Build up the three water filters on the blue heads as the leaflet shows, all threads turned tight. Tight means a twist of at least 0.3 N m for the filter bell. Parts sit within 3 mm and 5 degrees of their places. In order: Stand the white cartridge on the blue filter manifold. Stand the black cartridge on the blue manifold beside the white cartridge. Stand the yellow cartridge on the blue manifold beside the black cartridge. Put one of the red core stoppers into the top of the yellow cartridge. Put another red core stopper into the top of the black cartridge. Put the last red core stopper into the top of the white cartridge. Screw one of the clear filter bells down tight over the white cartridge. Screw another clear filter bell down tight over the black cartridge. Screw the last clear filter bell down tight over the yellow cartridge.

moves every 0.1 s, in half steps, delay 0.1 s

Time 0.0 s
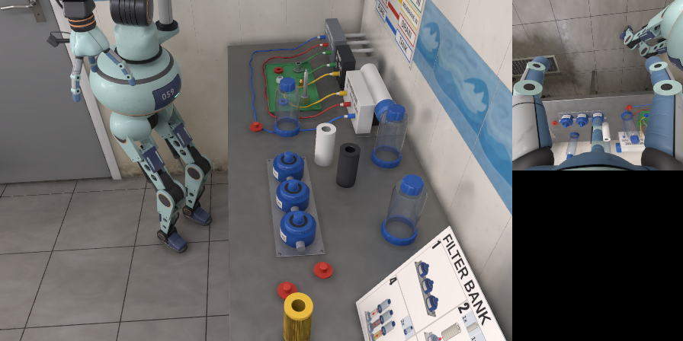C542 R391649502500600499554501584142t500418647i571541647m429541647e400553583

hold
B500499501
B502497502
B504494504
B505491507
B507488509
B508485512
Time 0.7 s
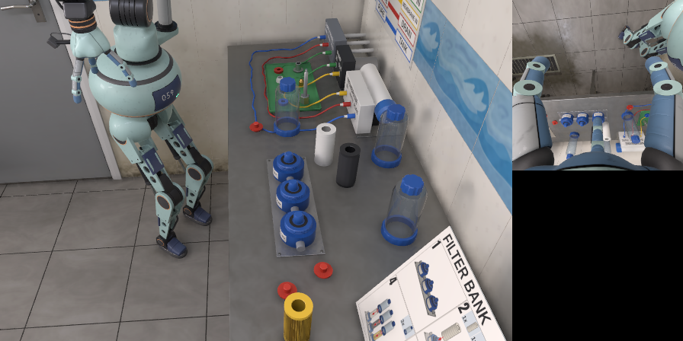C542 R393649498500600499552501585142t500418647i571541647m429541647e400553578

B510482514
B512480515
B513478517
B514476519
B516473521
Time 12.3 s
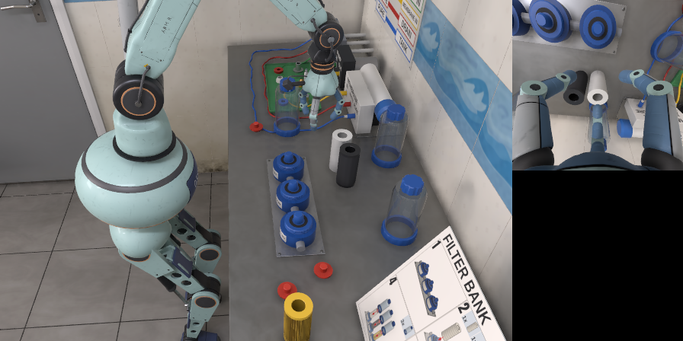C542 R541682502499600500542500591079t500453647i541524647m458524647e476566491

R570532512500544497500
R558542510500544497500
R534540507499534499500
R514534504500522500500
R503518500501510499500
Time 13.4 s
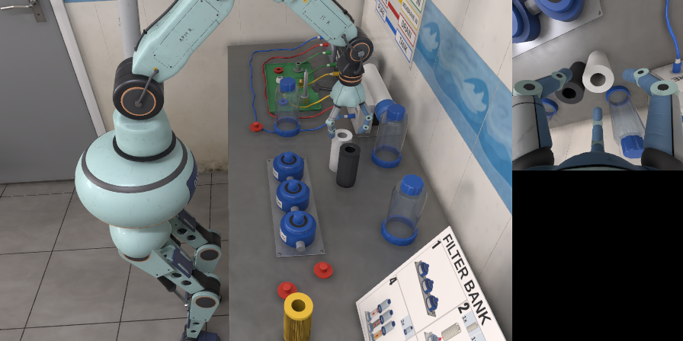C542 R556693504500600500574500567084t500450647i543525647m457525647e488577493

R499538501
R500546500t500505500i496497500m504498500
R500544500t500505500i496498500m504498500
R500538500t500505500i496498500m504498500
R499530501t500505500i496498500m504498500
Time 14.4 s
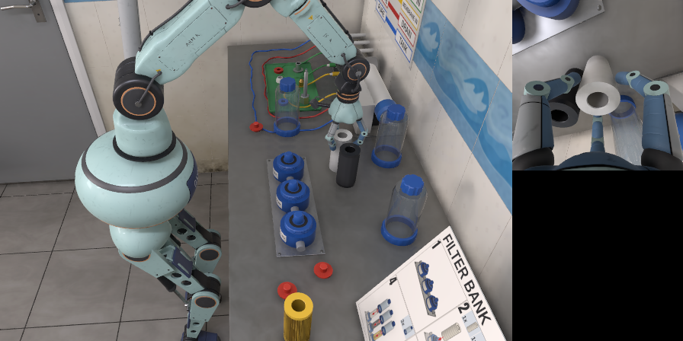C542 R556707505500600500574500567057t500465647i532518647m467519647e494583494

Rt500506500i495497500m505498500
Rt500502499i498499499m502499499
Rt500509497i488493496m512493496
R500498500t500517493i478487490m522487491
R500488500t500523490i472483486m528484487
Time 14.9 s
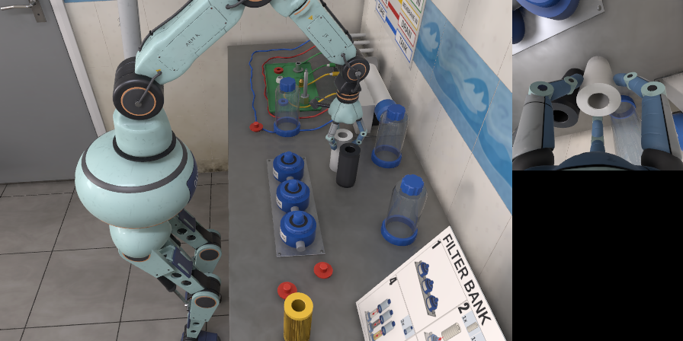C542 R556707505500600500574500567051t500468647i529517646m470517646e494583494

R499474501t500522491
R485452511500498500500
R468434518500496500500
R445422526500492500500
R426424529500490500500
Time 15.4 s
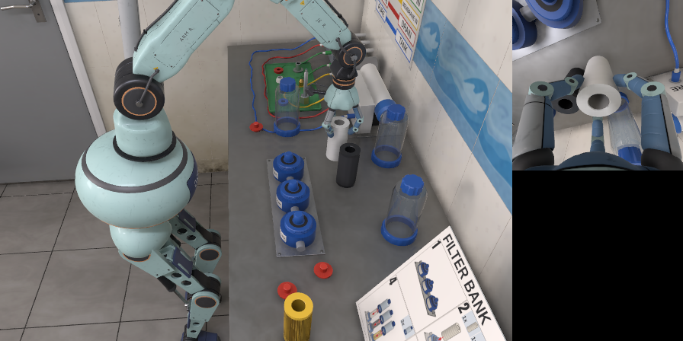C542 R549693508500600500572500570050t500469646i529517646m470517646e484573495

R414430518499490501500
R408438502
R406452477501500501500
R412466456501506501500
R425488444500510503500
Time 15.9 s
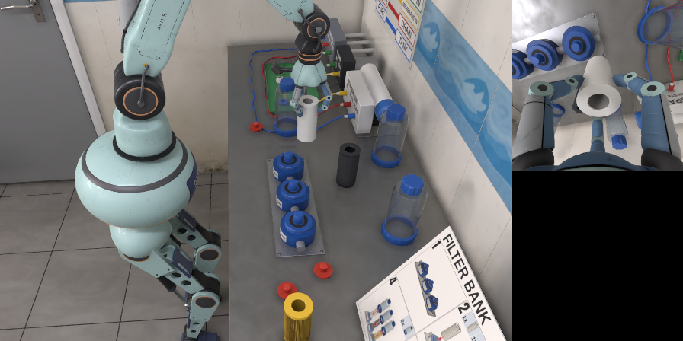C542 R525678506501600500570499572050t500469646i529517646m470517646e461557490

R442510445500512503500
R466526463499510501500
R488528484
R499518496
hold
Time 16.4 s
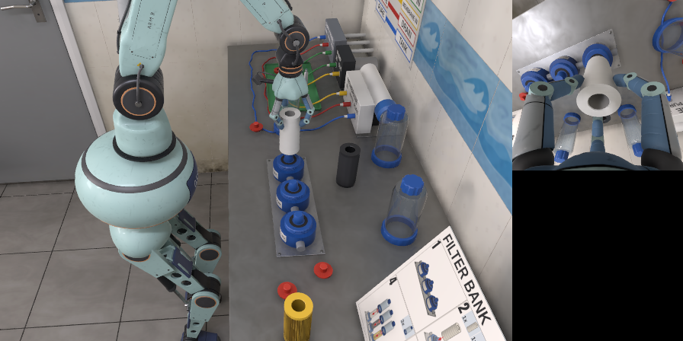C542 R516682498500600500574500567050t500469646i529517646m470517646e457556488

R500500500
hold
hold
hold
R499508499
R499518499
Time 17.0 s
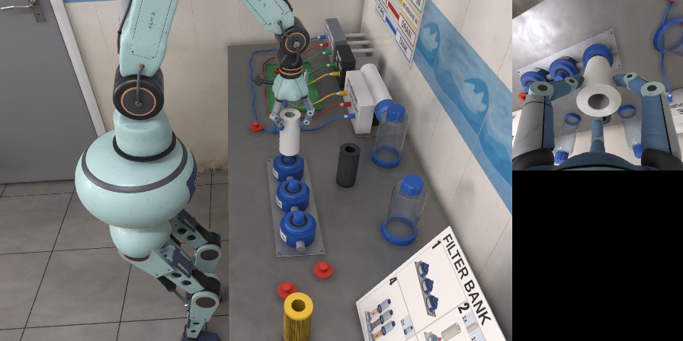C542 R516683498500600500574500567050t500469646i529517646m470517646e458556488

R499526499
R500528500
R500528500
R500526500
R500522500
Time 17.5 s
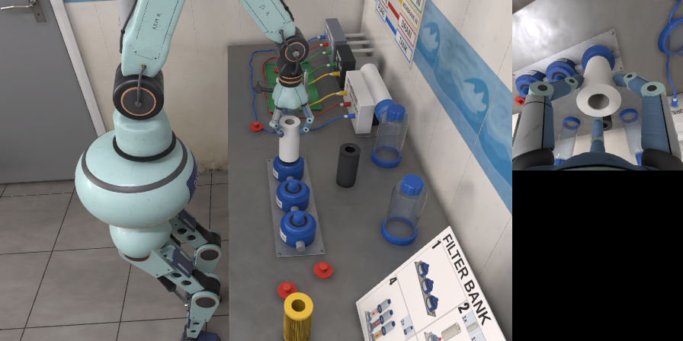C542 R516690498500600500574500567050t500469646i529517646m470517646e464559489

R500516500
R500506500
R500504500
hold
hold
R499502501t500511496i486491495m514492495
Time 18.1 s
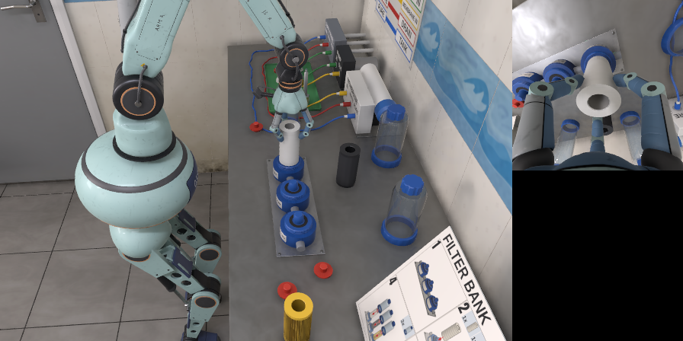C542 R516692498500600500574500567050t500469646i529517646m470517646e465559489

R499498501t500501500i499500500m501500500
R500488500t500498500i502501500m498501500
R501474499t500496500i503502500m497502500
R506446497t500488500i509505500m492505500
R516428497t500482500i514507500m486508500
R550436490t500487500i511506500m490506500
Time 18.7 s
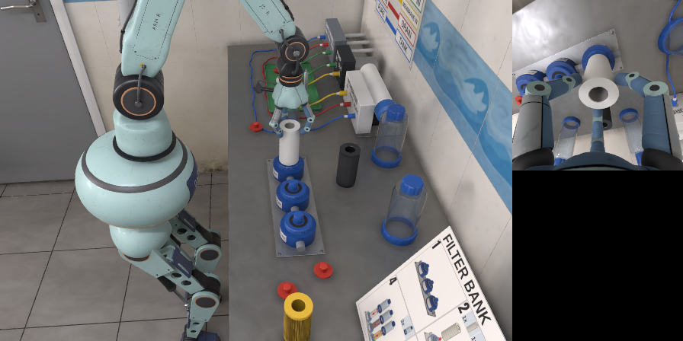C542 R517683497500600500574500567065t500460646i535521646m464521646e458556488

R586460482501502501500i506503500m495503500
R607488478
R612510477500502500500
R606528477
R599542478
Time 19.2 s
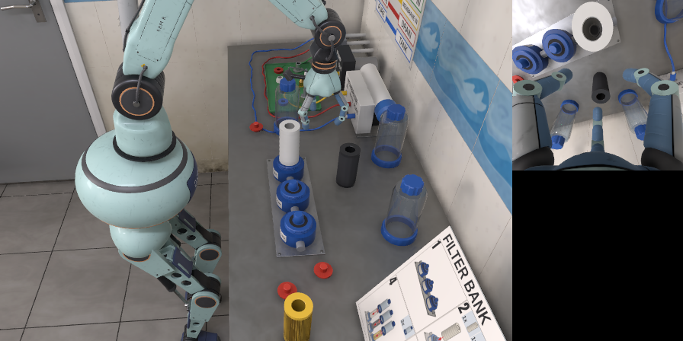C542 R542678492499600500575500566084t500450646i543525646m457525646e475565487

R583554482
R563560486
R536552492500498497500
R511538498
R500520500499498499500
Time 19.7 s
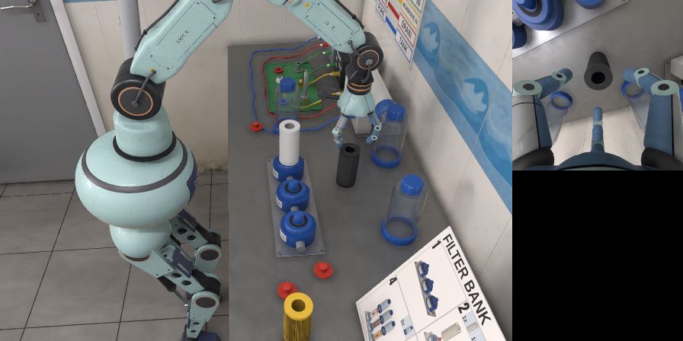C542 R559691488499600500575500567084t500450646i543525646m457525646e489577486

hold
R501502501
hold
hold
hold
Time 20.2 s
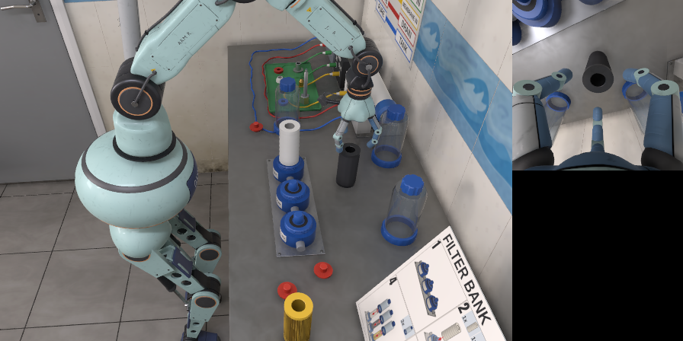C542 R559693488500600500574500567084t500450646i543525646m457525646e490577486

R500518500t500505500i496497500m504497500
R501538501
R501548501t500505500i496497500m504497500
R501544501t500505500i496498500m504498500
R499538501t500505500i496498500m504498500
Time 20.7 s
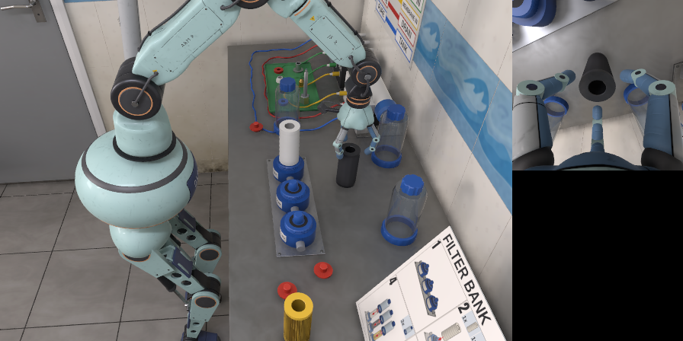C542 R559702488500600500574500567073t500456646i539522646m461522646e494582486

R499528499t500505500i496498500m504498500
R500518500t500505500i496498500m504498500
R500510500t500505500i496498500m504498500
R500506500t500505500i496498500m504498500
Rt500505500i496498500m504498500
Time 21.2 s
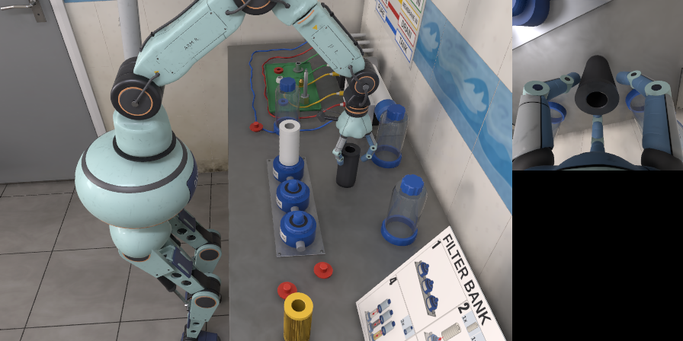C542 R559707488500600500574500567059t500464646i533519647m467519646e496584486

Rt500502500i496498500m504498500
Rt500499500i496498500m504498500
Ri500499500m501499500
Rt500509498i490494497m510494497
R500498500t500518494i480488492m520489492
R500488500500498500500t500523491i472484487m527484487
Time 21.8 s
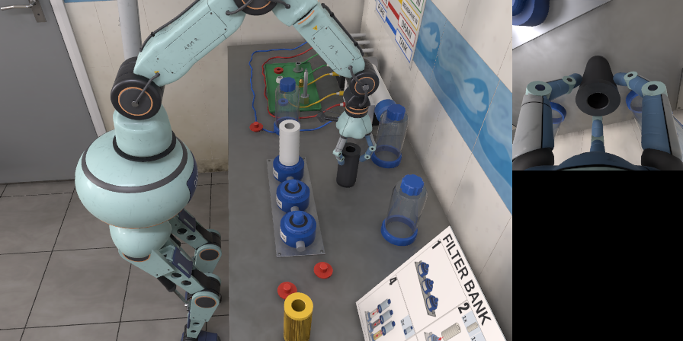C542 R559707488500600500574500567051t500467646i530517646m470517646e496584486

R497474500500496500500i473485487
R486454494500494500500t500521492
R472434484
R450430475500498500500
R428432465
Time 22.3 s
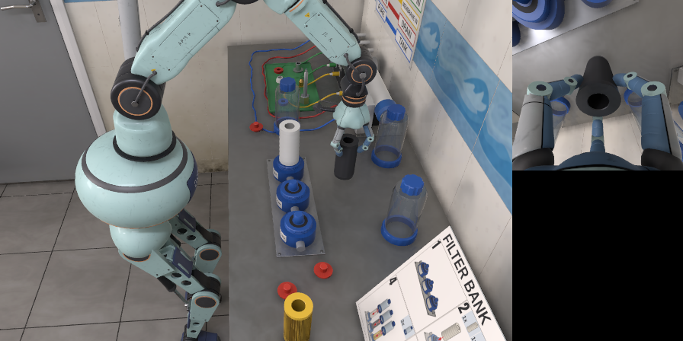C542 R553694485500600500572500570050t500468646i529517646m471517646e486574485

R417442459
R413450457500502500500
R409458453500504500500
R409468453500504503500
R417480459500504503500
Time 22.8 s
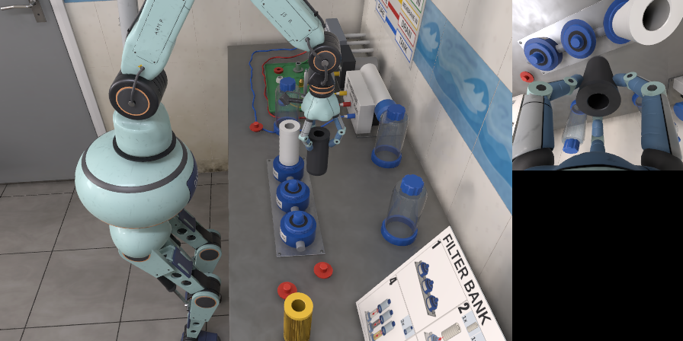C542 R529681473501600500573499568050t500468646i529517646m471517646e465559481

R431492465
R454508476499502501500
R476516489
R493514495
R499506499
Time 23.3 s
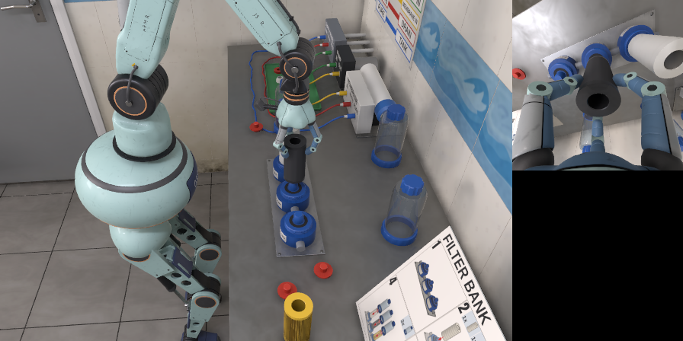C542 R518682468500600500574500567050t500468646i529517646m471517646e459556480

hold
hold
hold
R499508499
R496516496
R497522497m527485488
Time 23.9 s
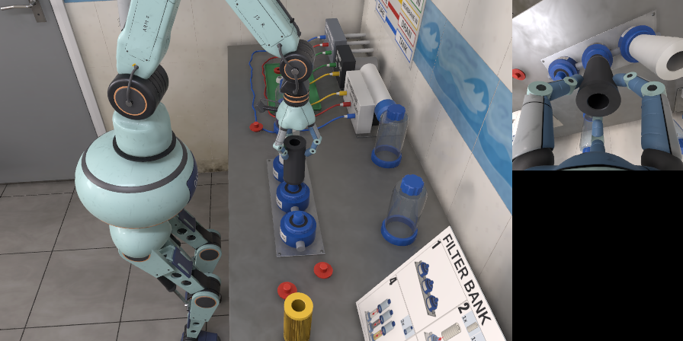C542 R517684468500600500574500567050t500468646i529517646m471517646e460557479

R499526499
R500526500
R500524500
R500520500
R500514500
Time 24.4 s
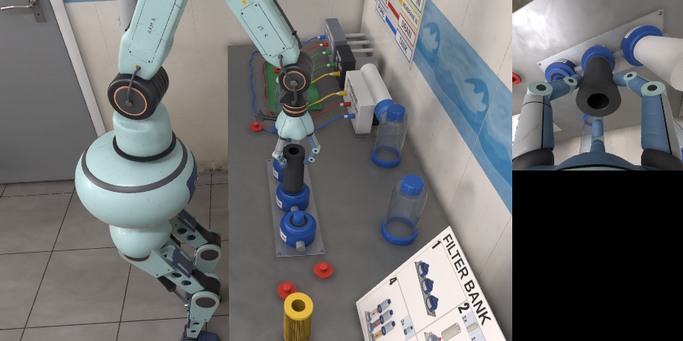C542 R517691467500600500574500567050t500468646i529517646m471517646e465559478

R500506500
hold
Ri473486488m526485488
hold
Rt500516495i479489492m520488492
Rt500505499i493496498m507496498
R500498500t500499500i501500500m499501500
R500488500t500497500i503501500m498502500
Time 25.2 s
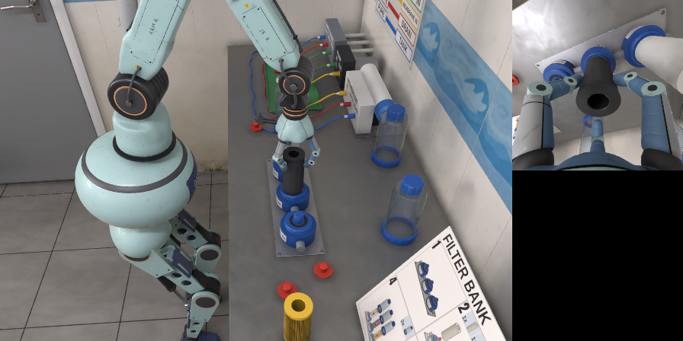C542 R517692467500600500574500567053t500467646i530518646m470518646e466560478

R500474500t500495500i504502500m496502500
R500450494500496500500t500483500i513508500m486508500
R498436483500494500500t500485500m488507500
R498442450500500500500t500490500i509505500m491505500
R497460419501506501500i503502500m497501500
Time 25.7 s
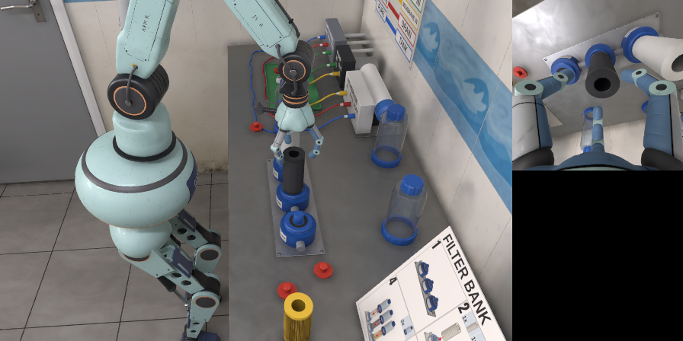C542 R517679462500600500573500568083t500451646i543525646m457525646e457556478

R498476402501510501500
R498488397500510500500
R497494395499508499500
R495498396497506500500
R497502395499506501500
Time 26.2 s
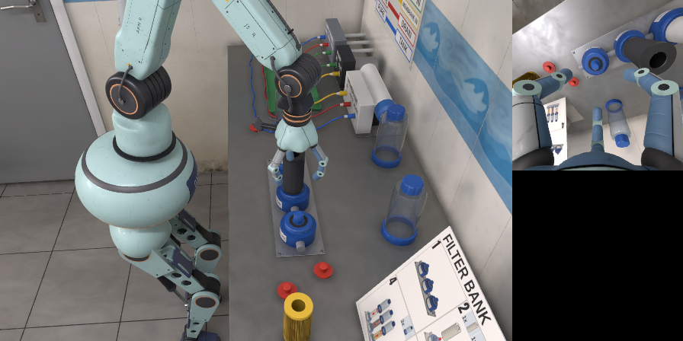C542 R516675437501600501578499563084t500450646i543525646m457525646e457557472

R498506394499506501500
R498508397
R497510395499502499500
R497514395499502499500
R497516395
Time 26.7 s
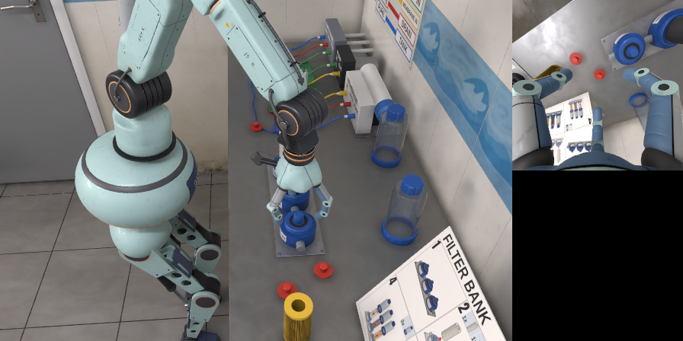C542 R514678405500600501580499560084t500450646i543525646m457525646e465564455

R497518395
R498522399497498500500
R496526401499496501500
R498532402500496500500
R499538415499492499500
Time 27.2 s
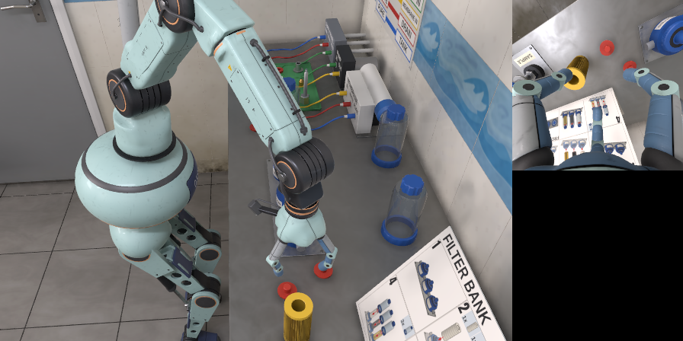C542 R513683380500600501579500561084t500450646i543525646m457525646e469573441

R498540435499490499500
R498536462497492500500
R501530483497494500500
R502518496499496499500
hold
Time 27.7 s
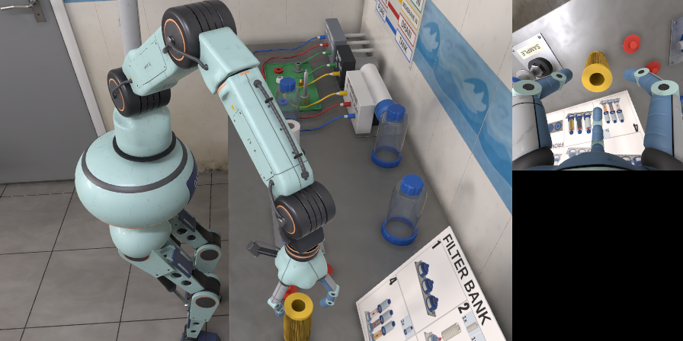C542 R513693367500600500574500567084t500450646i543525646m457525646e472584429

hold
hold
hold
R500520500t500505500i496497500m504498500
R499538499
R499546499t500505500i496497500m504498500
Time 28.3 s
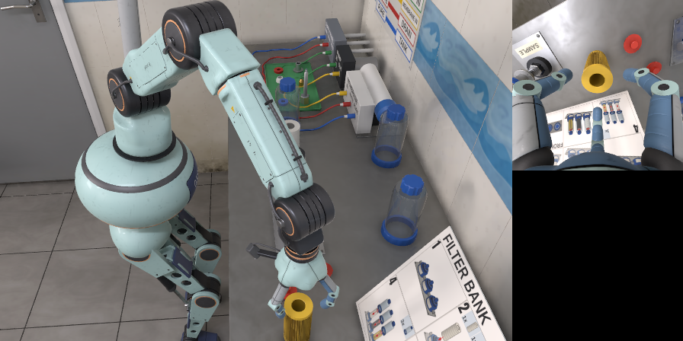C542 R513696367500600500574500567080t500453646i542524647m458524646e473586428

R500546500t500505500i496498500m504498500
R501538501t500505500i496498500m504498500
R500528500t500505500i496498500m504498500
R501518499t500505500i496498500m504497500
R501512499t500504500i496498500m504497500
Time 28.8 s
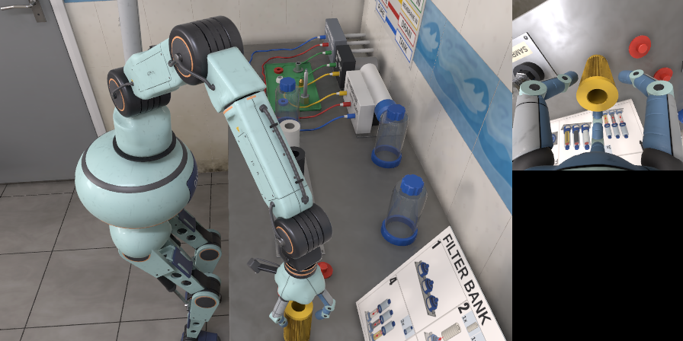C542 R513705367500600500574500567068t500460646i537521647m463521646e474590425

Rt500504500i496498500m504498500
Rt500504500i496498500m504498500
Rt500504500i496497500m504498500
Rt500504500i496497500m504498500
Rt500499500i496497500m504498500
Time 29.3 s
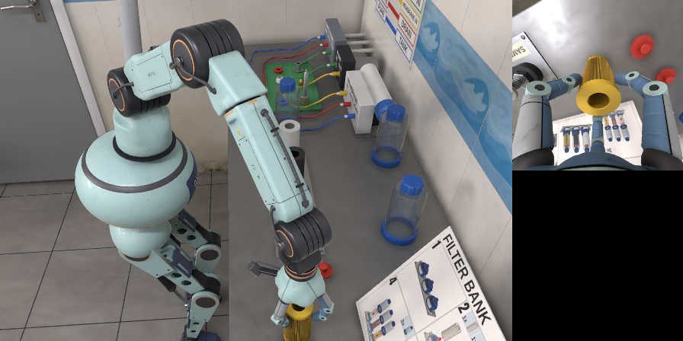C542 R513707367500600500574500567054t500466647i531518647m469518647e475591425

Rt500503499i495497499m504498499
R500498500t500512496i485492495m514492495
R500488500500504500500t500521493i476487489m524486490
R500474503500508500500t500523491i473485486m527484487
R500456518500510500500i473484487
R501442537500508500500t500521492i474484488
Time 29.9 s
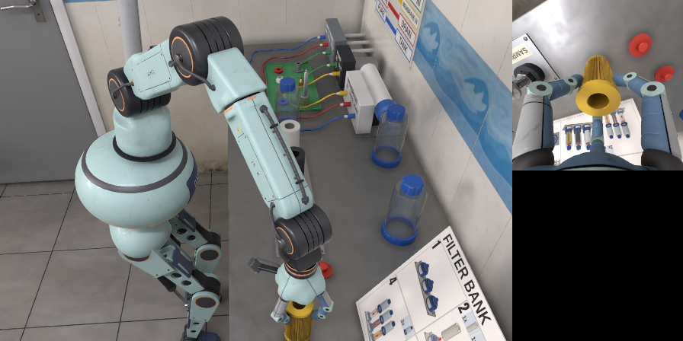C542 R513703368500600500577500564050t500468646i528517646m471516646e474587428

R504436564500506500500
R506438584
R507446594501500501500
R508452598
R509456605501498501500
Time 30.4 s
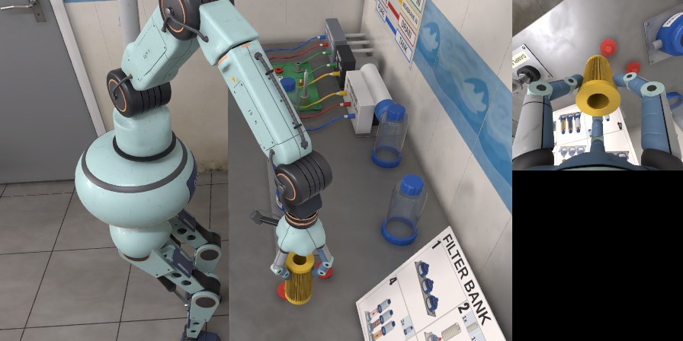C542 R514688385501600500579500561050t500468646i528517646m471516646e470574441

R509462605501496501500
R507468607501494501500
R507472609501492501500
R507480609501492501500
R509488608501492499500
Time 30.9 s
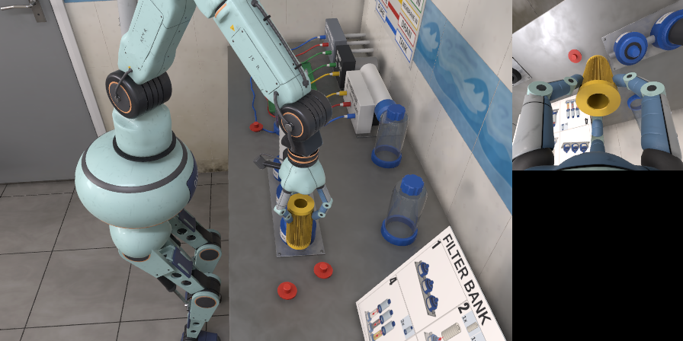C542 R517678414500600499576501565050t500468646i528517646m471516646e464562460

R508502592501494499500
R506516575503496500500
R504526543
R502526517501502501500
R501518504
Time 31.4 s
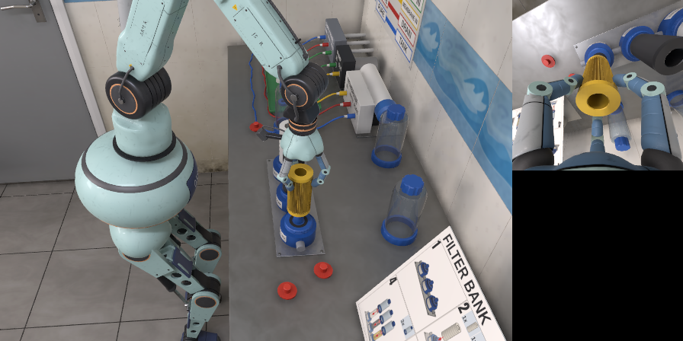C542 R519681437500600500573500568050t500468646i528517646m471516646e463559469

Ri475483488m527485487
hold
R500500500
hold
hold
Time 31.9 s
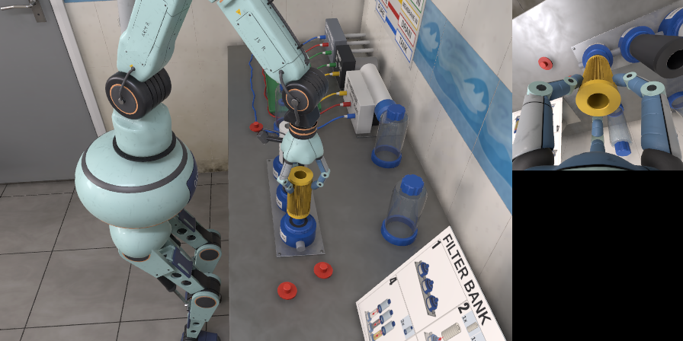C542 R519682437500600500574500567050t500468646i529516646m471517646e464560468

hold
R501508499
R503518500
R503524500
R500526500
R500528500
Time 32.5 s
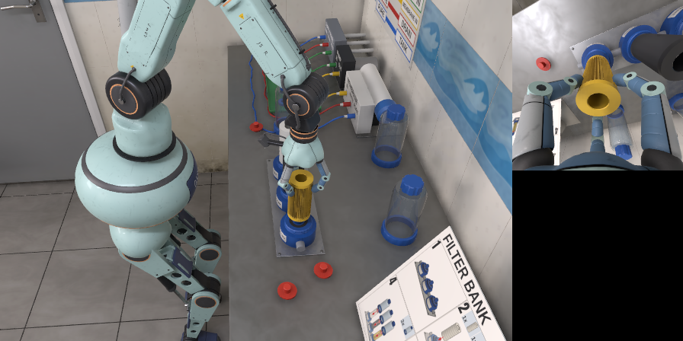C542 R519686437499600500574500567050t500468646i529516646m471517646e467562467

R500526500
R500522500
R500514500
R500506500
hold
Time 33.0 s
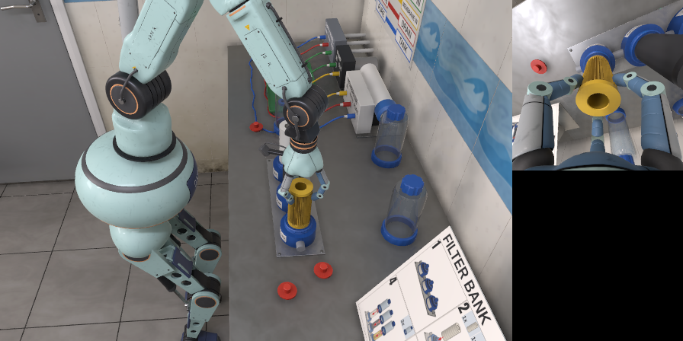C542 R519692437500600500574500567050t500468646i529516646m471517646e470564466

hold
Rt500511496i486492495m513492495
R500498500t500501500i499500500m500500501
R500488500t500498500i502501500m498501500
R500474500t500496500i503502500m497502500
R500450500t500491500i507504500m493504500
R500436500t500491500
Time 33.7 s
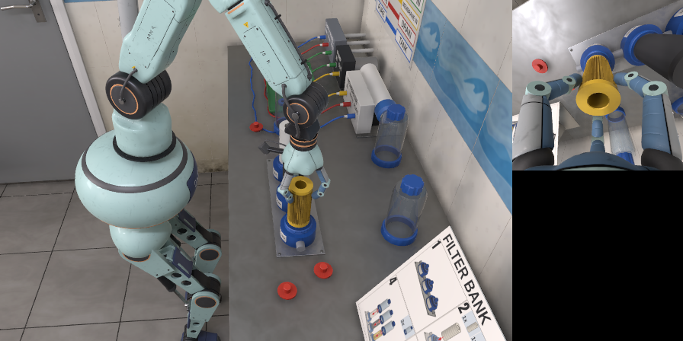C542 R519689437500600500574500567055t500465646i531518646m469518646e468562466

R500456500t500494500
R500486500500500500500t500498500m498501500
hold
hold
R498484491t500505500i495497500m505497500
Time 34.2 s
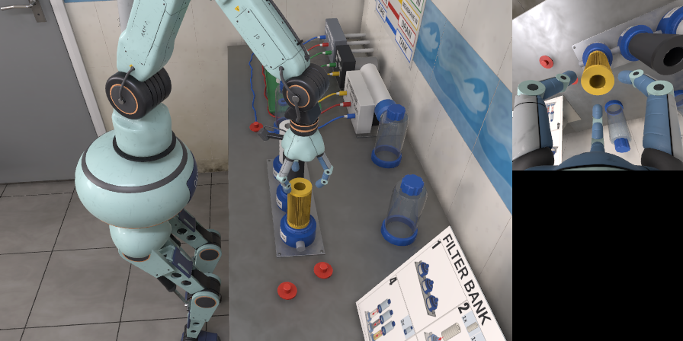C542 R519680437500600500574500567070t500457646i537521646m463521647e463559469

R494470478t500511500i490494500m510494500
R488478451500502500500t500511500i490494500m510494500
R484494426500506500500i494497500
R482516414500508500500t500505499i493496498m508496498
R483532410500508500500t500503500i496498500m503498500
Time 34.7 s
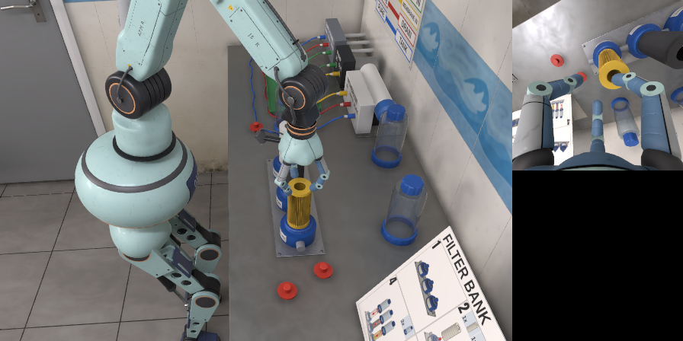C542 R517676427500600500575500566048t500468646i528516646m472516647e461559466

R482546411500508500500t500505499i492496498m507496498
R482554417499506499500t500513496i484491494m516491494
R483564421497504500500t500502500i497498499m504498499
R485572430t500497502i505503502m495503502
R487582441
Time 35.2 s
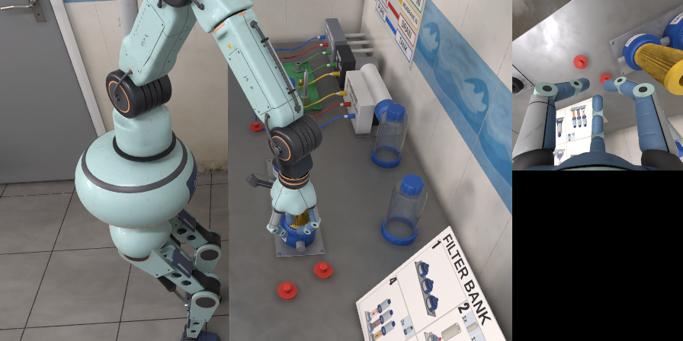C542 R511691402500600500579500561024t500477644i516509643m484509643e470570447

R491586454499496499500
R493584471499492499500
R496576487499490499500
R499556496499490501500
R500536500499494501500
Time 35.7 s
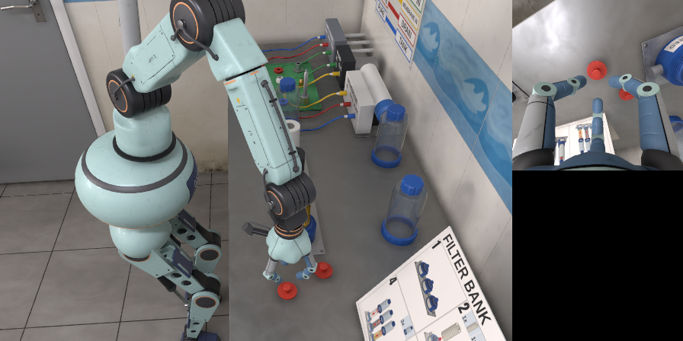C542 R509713393500600500576500566039t500472647i524514646m476514646e477583436

R500518503
R499506501
hold
hold
hold
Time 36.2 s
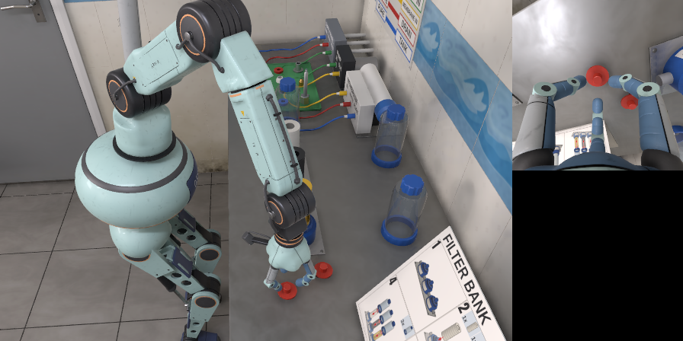C542 R509716393500600500574500567039t500472647i524514646m476514646e478584435

R500512500t500505500i497498501m503498501
R500524500
R500528500t500505500i496498500m504498500
R500526500t500505500i495497500m505497500
R500524500t500505500i495497500m505497500
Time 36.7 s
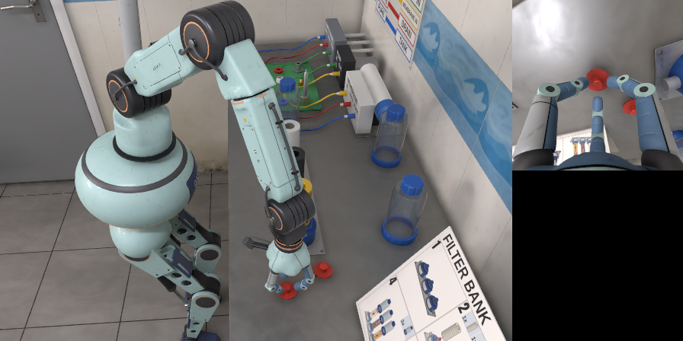C542 R509722393500600500574500567029t500478647i520512647m480512647e480588433

R501518499t500505500i496497500m505497500
R500512500t500505500i495497500m505497500
R500506500t500505500i495497500m505497500
R500502500t500505500i495497500m505497500
Rt500501500i497499500m501499500
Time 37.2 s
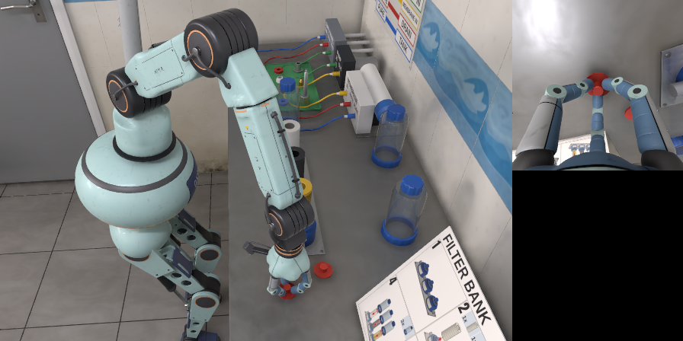C542 R509725393500600500574500567015t500485647i514508647m486508647e480590432

Rt500506496i492496495m508495495
Rt500512493i484491490m516491490
Rt500517491i479488486m521488486
Rt500516492i480489487
R500494500t500515492
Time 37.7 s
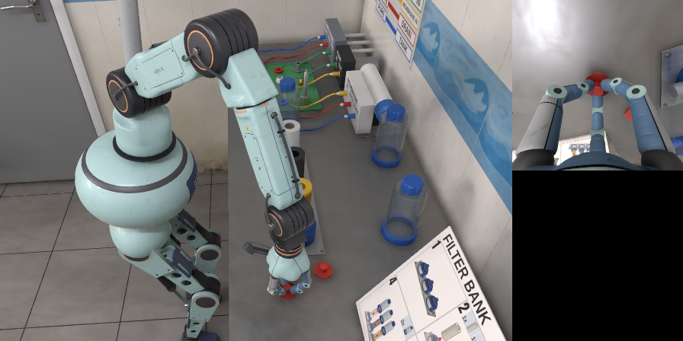C542 R509725393500600500574500567012t500487646i513507646m488507646e480590432

R500482500500504500500
R501462501500508500500
R501440504500510500500
R502420511500508500500
R503404521500508500500
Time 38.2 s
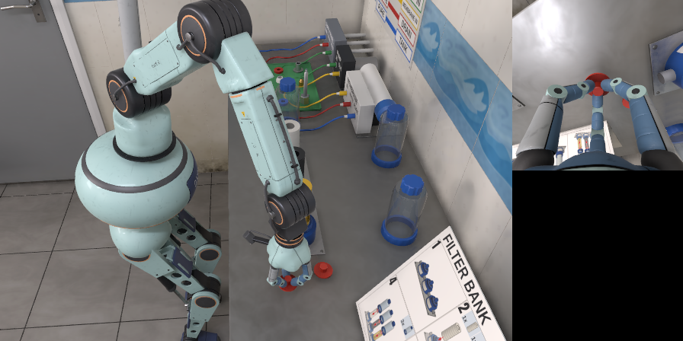C542 R509712394500600499578500562012t500487646i512507646m488507646e476581437

R505402533
R509402543
R513408553
R512412562
R515422570501498501500
